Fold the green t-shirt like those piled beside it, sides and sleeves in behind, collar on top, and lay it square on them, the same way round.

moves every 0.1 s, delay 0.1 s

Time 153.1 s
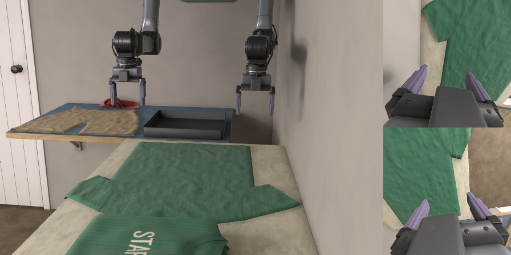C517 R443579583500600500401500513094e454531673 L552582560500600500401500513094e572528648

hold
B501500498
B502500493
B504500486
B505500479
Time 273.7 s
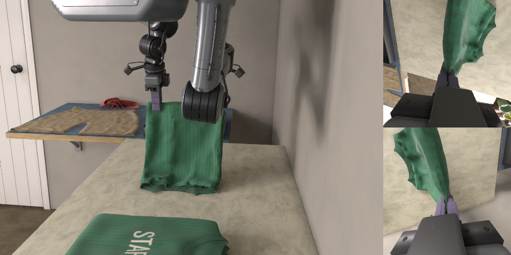C517 R518579567503598521515479597008e507552471 L471579572504598521485522404008e430487613

R501494503502500500500 L500494503e509488500
R501495503502500500500 L501495503502500500500e508490500
Le505494500
hold
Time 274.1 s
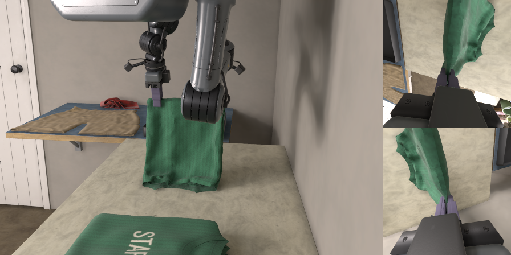C517 R519577568503597523515476596008e507552472 L471577573503597524485524404008e433484613

hold
hold
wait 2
R500497500e503497499 L500496500e500496500
R500490500e503491499 L499490500e500490500
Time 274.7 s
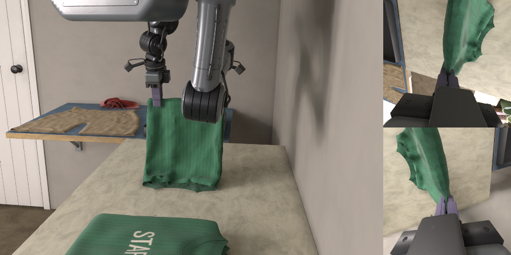C517 R519577568503597523515476596008e507552471 L471576573503597524485524404008e433483613

R500483501e502484500 L500484500e500483500
R500478501e500480501 L500478501e500478500
R500474501e498479502 L500473501e500475501
R500476500e499479501 L500476500e500477500
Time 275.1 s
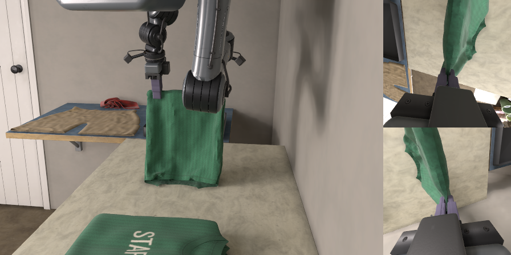C517 R518567568503597523515476596008e507543472 L471567573503597524485524404008e433473614

R500478500e500479500 L500478500e500478500
R501479499e501479499 L500480500e500479500
R501478500e501479500 L500479501e500478500
R500480500e501479500 L500480500e500479500
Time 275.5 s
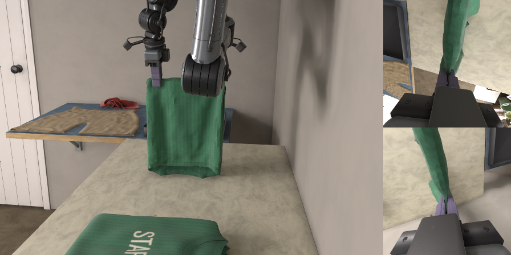C517 R519559568503597523515476596008e507536472 L471559573503597524485524404008e433466614

R500480500e501479500 L500479500e500479500
R500480500e501479500 L500479500e500479500
R500480500e501479500 L500479500e500479500
R500481500e502479499 L500482500e500480500
